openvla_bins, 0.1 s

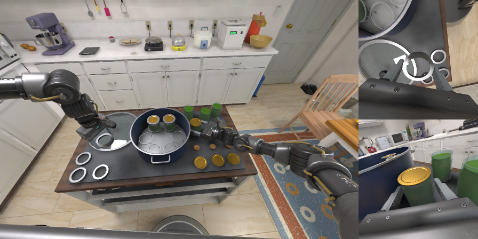R 97 42 799, -83 -24 51, 54 -62 57, 81. L -346 93 602, 0 68 74, -42 67 -61, 72. Camera 685, 0 -68 -73

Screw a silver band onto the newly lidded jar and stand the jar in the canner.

128 128 128 128 128 128 94 128 128 128 128 128 128 145
